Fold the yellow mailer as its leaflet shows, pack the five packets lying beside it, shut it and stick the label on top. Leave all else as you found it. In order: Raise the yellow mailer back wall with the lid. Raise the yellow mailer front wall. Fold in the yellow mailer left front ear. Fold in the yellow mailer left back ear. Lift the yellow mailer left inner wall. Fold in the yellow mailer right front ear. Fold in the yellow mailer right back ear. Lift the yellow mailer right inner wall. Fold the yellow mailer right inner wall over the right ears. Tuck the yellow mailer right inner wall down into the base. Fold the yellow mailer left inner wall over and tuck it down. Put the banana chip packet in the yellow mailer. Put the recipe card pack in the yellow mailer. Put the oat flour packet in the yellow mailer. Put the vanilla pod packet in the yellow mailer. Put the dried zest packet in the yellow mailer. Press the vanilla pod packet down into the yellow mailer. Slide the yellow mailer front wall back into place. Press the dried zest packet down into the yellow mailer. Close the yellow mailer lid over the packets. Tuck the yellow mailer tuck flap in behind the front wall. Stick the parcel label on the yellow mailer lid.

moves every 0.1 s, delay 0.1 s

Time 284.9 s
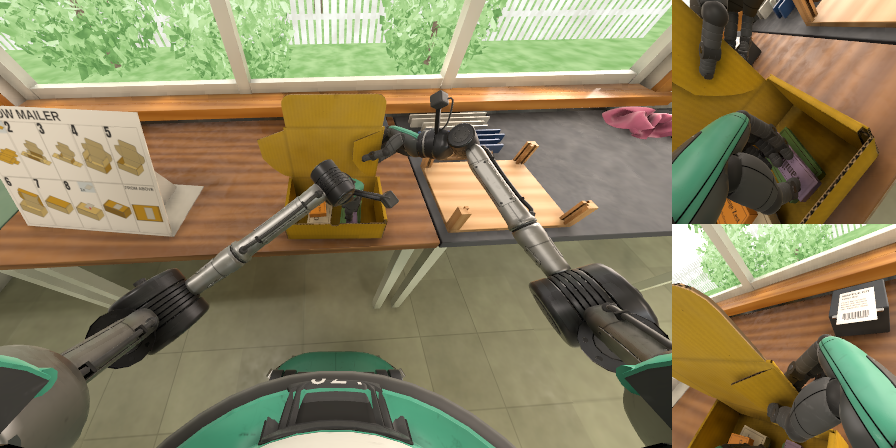C555 R515590371412546488491508599003t515528623i521545624m504546624r488547621l472549609e583582272 L507618344501600499466499406021t515471624i521435625m503435625r488435622l473432610e430589275 E500548

Rt503531488m501491496r500497499 Lt500500501
Rt504535485i497479488m500490495r501497498
Rt505539482i496478487m501489494r501496498 Li500489503
Rt506541481i496477486m503488493r501495498 Lm501497502
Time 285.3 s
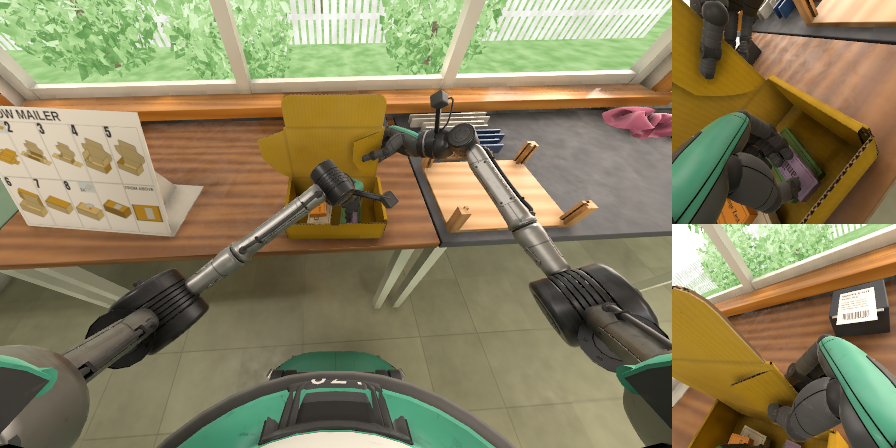C555 R515590371412546488491508599002t515528623i521544624m503545624r488546621l472549609e583582272 L507618344501600499467499406021t515471624i521435625m504436625r488435622l473432610e430589275 E500548

Rr501496498
Rm502488492
Rt504531489i497484491m502491495r501497498 Li500489502
R502501500t501509498i499495498m500497499r500499500
R503501498t500499500i500501500m500501500r499500500l500501500
R505501497t500499499r500501500l500502500
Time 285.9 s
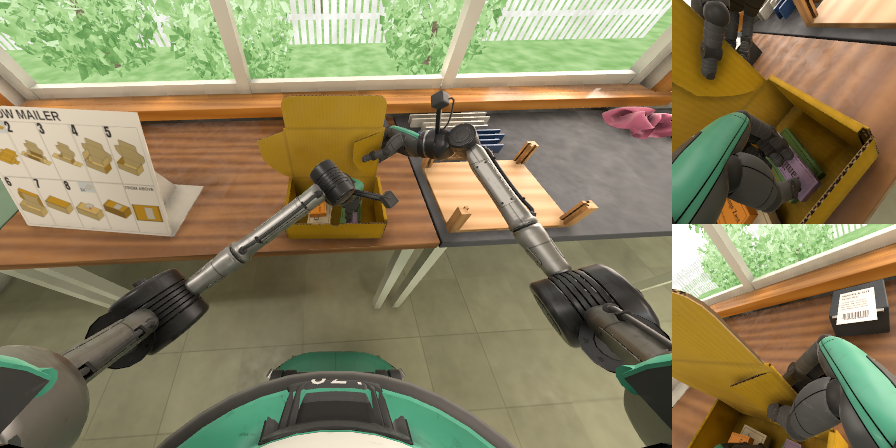C555 R515590371412546488491508599004t515527624i521545624m503546625r488547622l472549609e584582272 L507618344501600499467500406021t515471625i521435626m504435626r488435622l473432610e430590275 E500548

R506501497t500499499i500502500m500502499r500502499l500503500
R506501497t500499499i500503501m500502499r500502499l500503500
R508501498t501497500i500506500m500509500r500506500l499508500 Lm499497501
R516501499t501494500i501520500m500516500r500515500l500517500
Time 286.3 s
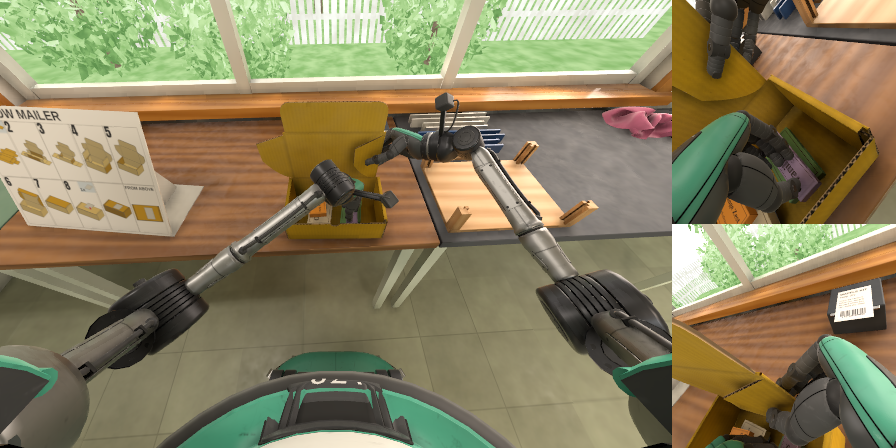C555 R517590368412546488491508599011t514522623i521547624m503550624r487551621l472552609e585582270 L507618344501600499466500406021t515471625i521435626m504435626r488435622l473432610e430590275 E500548

R524501500t501489501i501532497m501525500r501524499l501517500
R530501501t501485500i500538496m501521500r501522499l500517500 Li501490502
R533500502t500492501i499518500m501513501r500513500l500513500 Li501490501
R537501502t500499500i499501502r500505501l500509500
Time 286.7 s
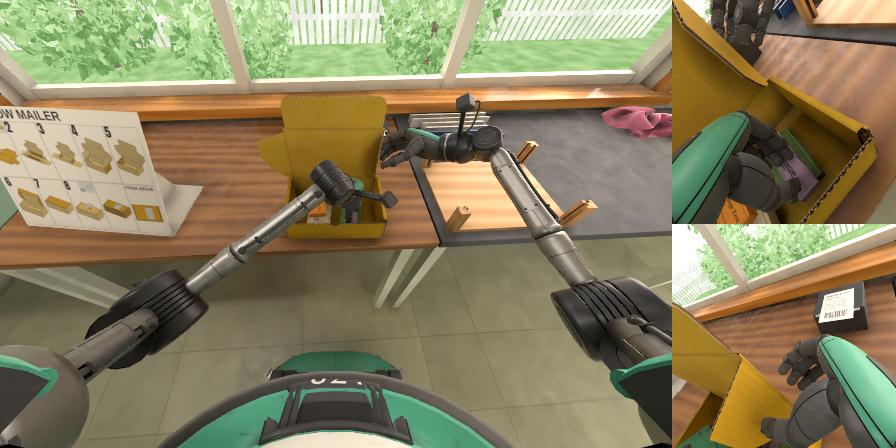C555 R526590368412546489491508599048t515511624i522577623m504573624r488573621l472570609e589581268 L507618344501600499467500406021t515471625i521435626m504435626r488435622l473432610e430590275 E500548

R536502502t499505500i500492503
R522502502t500506500 Lm500498501
R507501502t500506500
Rl500501500 Li501491502
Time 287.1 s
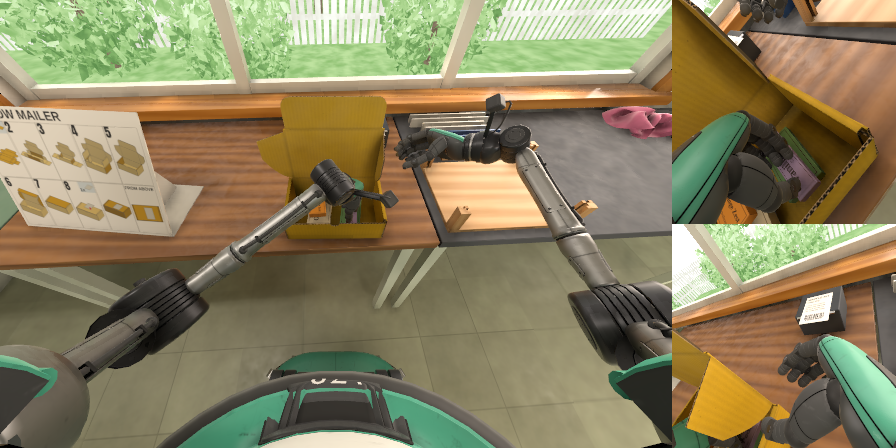C555 R539590367412546488491508599050t515513624i521578625m504577625r488578622l472579610e592580266 L507618344501600499467499406022t515471625i521434625m504435625r488435622l473432610e430589275 E500548

Lm500499501
Li501492502
Rt500501500
R500503503
R500503504 Lt499501499
R500503504
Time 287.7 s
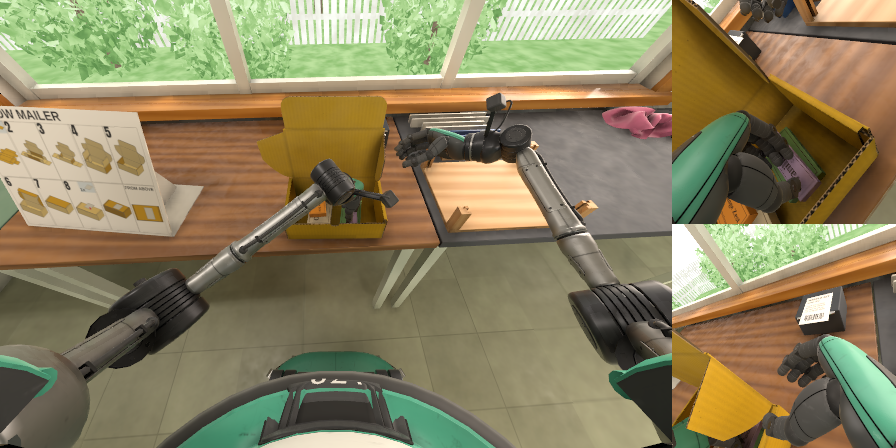C555 R539590368412546488491508599046t515516624i521577625m504577625r488578622l472580610e592580266 L507618344501600499467499406022t515471625i521434625m504435625r488435622l473432610e430589275 E500548

Li500492502m500499501
hold
Lt500499501
R498501493500500499500t500504500i500496500m500495500r500495500l500497500 L497507499t500506501i500485502m500492502r500493500l500494500
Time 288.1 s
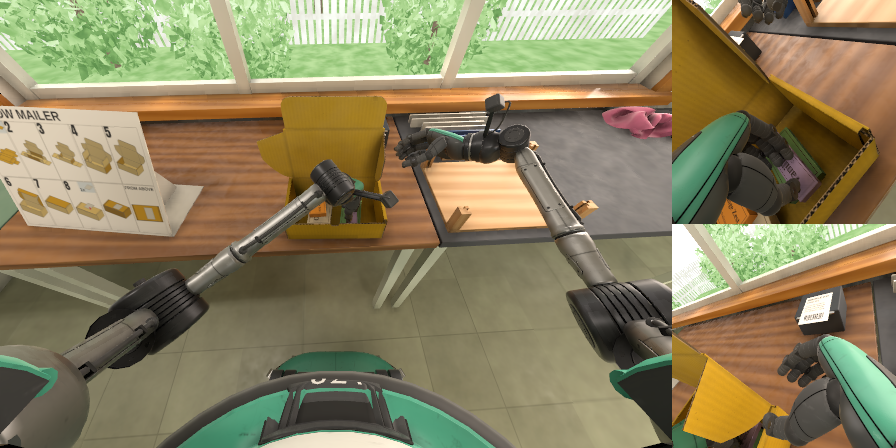C555 R539591368412546488491508599046t515516624i521577625m504577625r488578622l472580610e592580267 L507618344501600499467500406022t515472624i521435625m504435625r488435622l473432610e430589275 E500548

R494503471501499495500t500510500i500490500m500490500r500490500l500491500 L497483499t500511500i500477501m500484501r500488500l500489500
R488504452502498491500t500512500i500488500m500488500r500488500l500489500e529499461 L488466501497498499500t500515500i500473500m500482500r500488500l500487500
R481503444503497489500t500508498i500496499m500498499r500495500l500494500 L468466502499495492500t500510500i500490499m500489499r500490500l500490499e475496498
R474504445503496489500t500499500i500499500m500499500r500498500l500499500 L448480500499493488500i500504499m500498499
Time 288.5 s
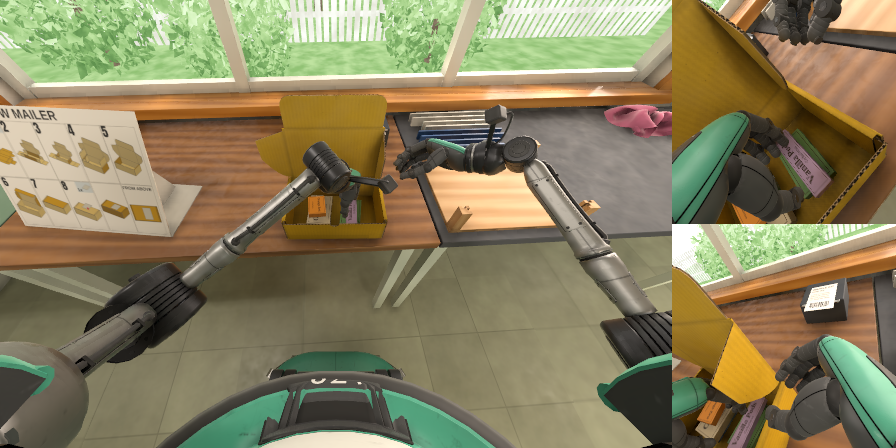C555 R535592353417555488490507599026t515526624i521567625m504567626r488567622l472570610e598580255 L503608343503600496469497405054t515484624i521411626m504419626r488423622l473420610e429588276 E500548

R464505452503496487500t500502500i500498500m500498500r500499500l500497500 L438490500499492486500i500509500
R455507462503495486500t501512497i499493499m500495499 L437495501498492485500i500507500m500502500
R448509477504495484500t500499500i500500501m500499500l500499500 L437498503498491485500
R444510492505494482500t499500500i500500501m500499500l500499500 L438500504499491484500
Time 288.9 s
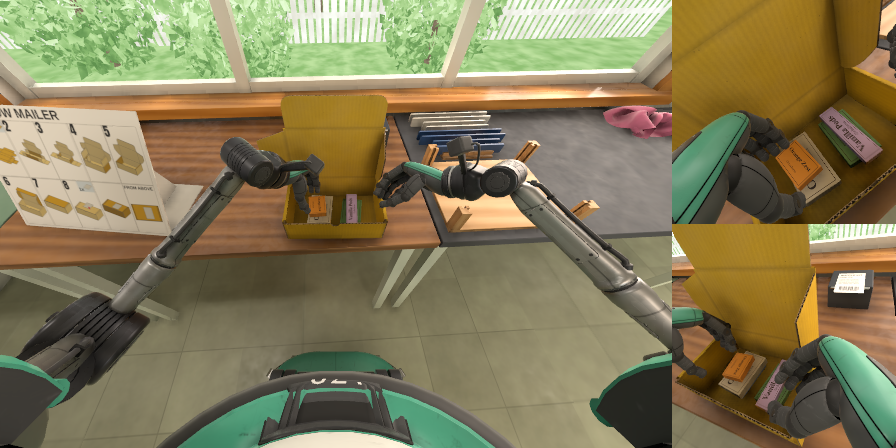C555 R519595334431571487486505599016t516533623i521563625m504565625r488566622l472567610e605577247 L478604344524597497480502402053t515487624i521419626m504419625r488419622l473417609e410589265 E500548

R442509506506494479500t501512497i500493498m500496499 L438502506499490483500
R442509515506493475500t500500501i500499500m500499500 L440504513499489482500
R445508520508492471500 L448506528498489481500
R454509520509492468500 L459507542498489481500r498500500
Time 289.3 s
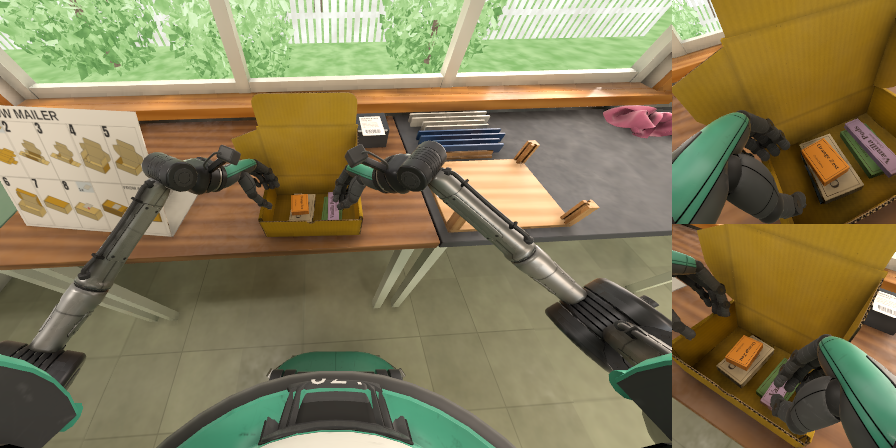C555 R495600337460591488477503597012t516535623i521562625m504563625r488566622l472567610e588583266 L453603349549587501495504400052t515487624i521420626m504419625r489420621l473417609e396587251 E500548

R466513516509492469500 L473506552498490483500r498497501
R478518510507493475500 L484503557498491485500
R490526505503496486500 L491499559498492486500r497493502
R498529502501499496500 L495497550498493489500r496492502
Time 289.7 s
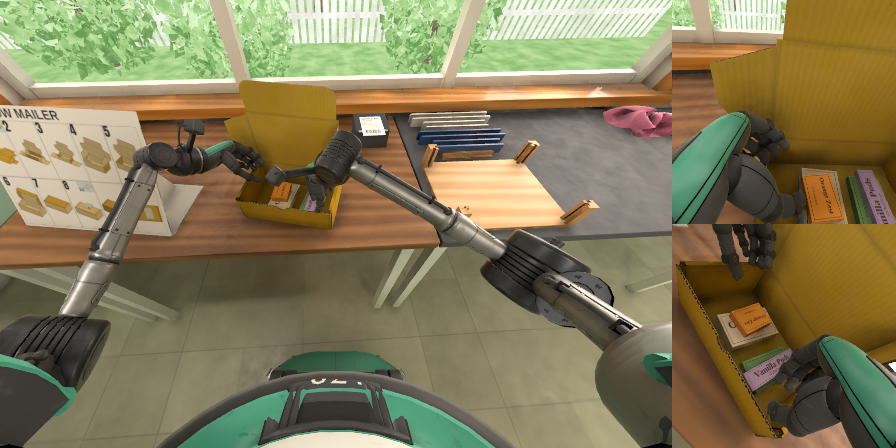C555 R484607343500600496468503595019t515530624i521564626m504564625r488566622l472567610e567578283 L443602372569572508509502400052t515487625i521420626m504419625r489424621l473417609e401587259 E500548

R501526500t500499500 L499498528r496492501
R502529497l499503500
R502528496l499504501 Lr501501500
Rl500503501 Lr502503500
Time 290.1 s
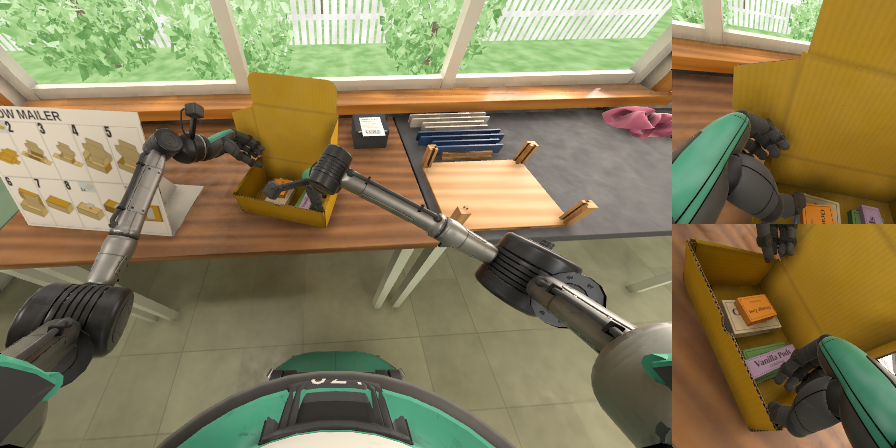C555 R483611346503600503467498594020t515530624i521564626m504564625r488566622l473565607e565579284 L442601382573567510514500401051t515487625i521420626m504421625r485415622l473417609e407584271 E500548

Rl500502502 Lm500498500
Lm500497500r501502499
R503523497t500498501l500503502 L500501500
R502516499494500502500l500503503 L496499492
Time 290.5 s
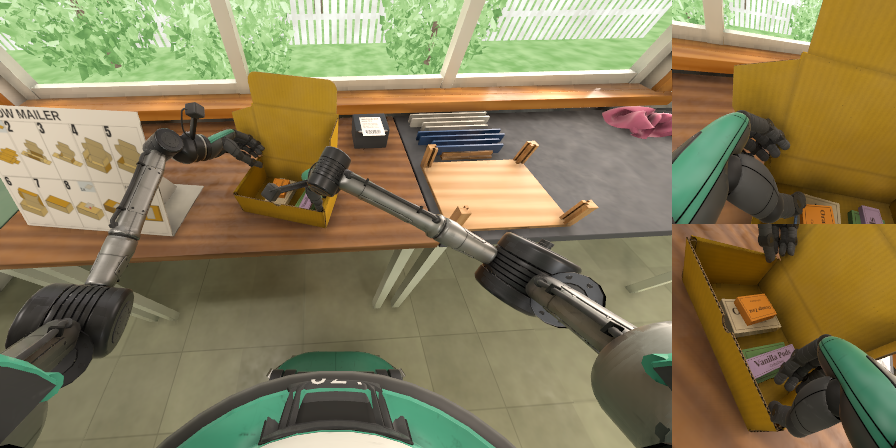C555 R483611346504600504467498594019t515530624i521564626m504564625r488566622l473564607e565579284 L442601382573567511514500401051t515487624i521420626m504421625r487419622l473417609e407584271 E500548

R501509500495500502500l500504503 L492496483
R499502501496500502500 L489493474m500501500
R498495503498500502500l499508502 L489491467
R497487504500500502500t500501499l499509502 L488490462500500499500
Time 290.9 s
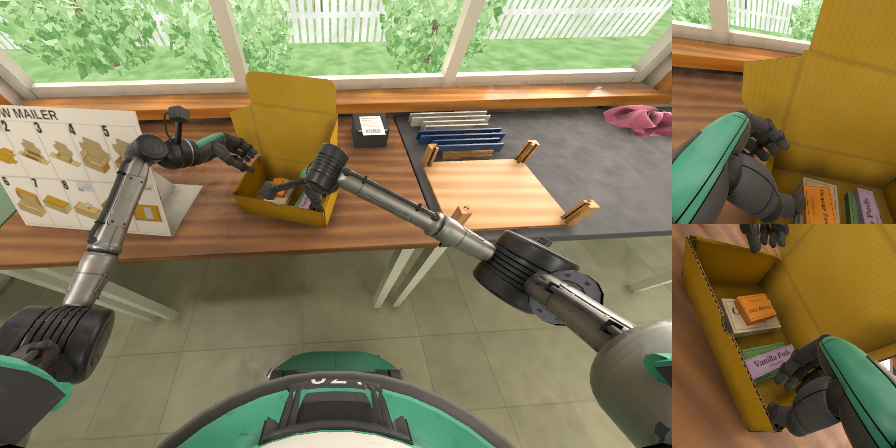C555 R483610345505600502467499594021t515528625i521564626m504564625r488566622l473565609e564579284 L438598372573568511515500401052t515487624i521420626m504419625r488419621l473417609e402586262 E500548

R495479502501501502500l500502500 L487489458
R491475499501502501500l500498499e492491508 L487489456
R486477496502506501500e486492508 L487490456
R483487493505515502500l500498499 L488491457
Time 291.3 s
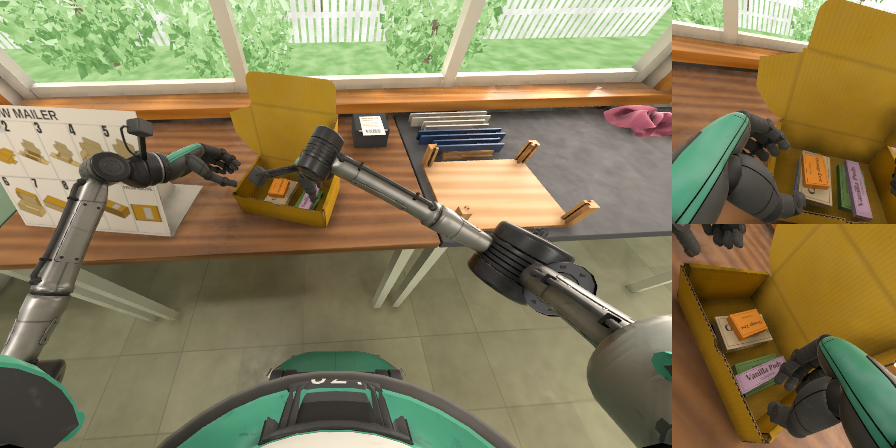C555 R481602346504600504469497595020t515529624i521564626m504564625r488566622l472569610e562576286 L433594356573567512515501401052t515487624i521420626m504419625r488419621l473417609e394587246 E500548

R481496491508522502500 L490492464
R480500491509524502500 L494496480
R480502491509524502500
R480503491509525502500e465497499
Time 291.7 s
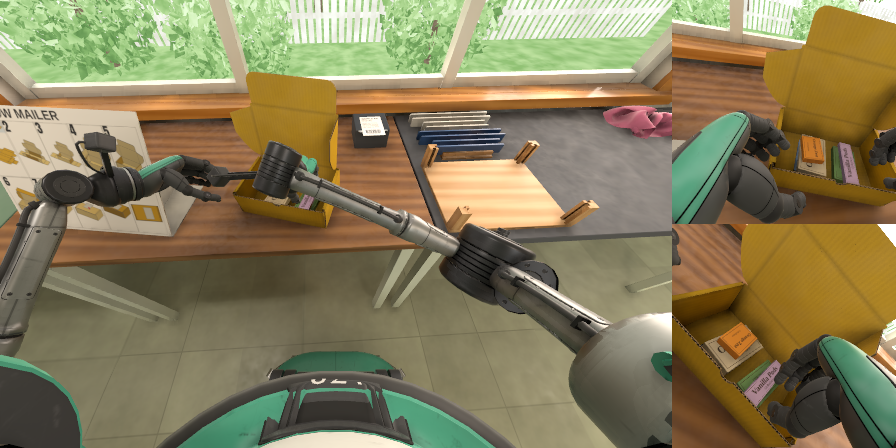C555 R473599343503599513497487599020t515529624i521564626m504564625r488566622l472567609e551577287 L429591342573567511515501401052t515487624i521420626m504420625r488419621l473417609e390585232 E500548

R483502492508521502500e471490503
R491500496505511501500e484492503
hold
hold
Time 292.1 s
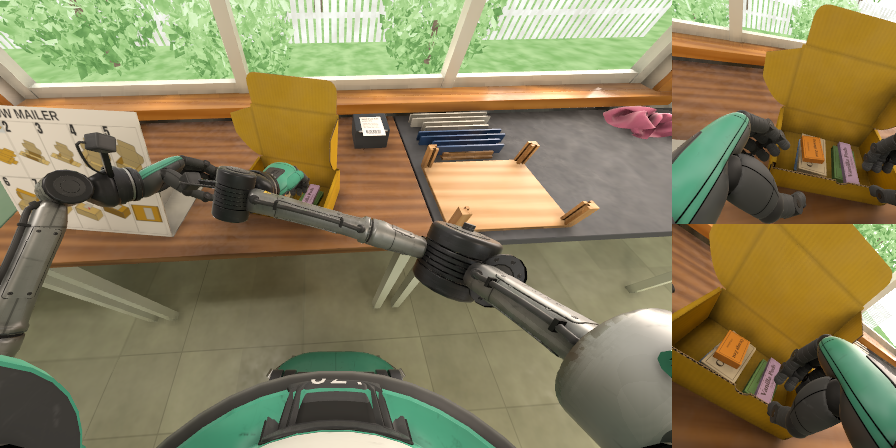C555 R466600341506597522525477594020t515529624i521564626m504564625r488566622l472567609e540575287 L429591342573567510514500401052t515487624i521420626m504420625r488419621l473417609e390585232 E500548

hold
R500500500
hold
R500499498
